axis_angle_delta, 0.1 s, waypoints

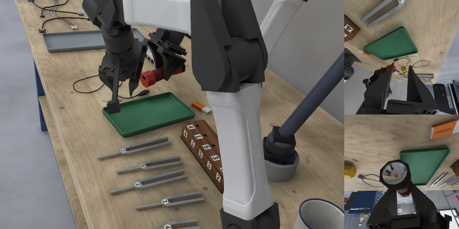R 310 -221 81, 34 32 -88, -76 65 -6, 32. L 375 -29 118, 1 -58 -82, 100 1 1, 37. Camera 179 711 567, 8 -83 -55, -98 -17 10

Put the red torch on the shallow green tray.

right position: -0.2 3.6 -1.5; rotation: 0.82 -0.12 -0.56 4.7; gripper: 2.2
left position: 0.4 2.8 1.1; rotation: 0.23 0.31 0.92 4.3
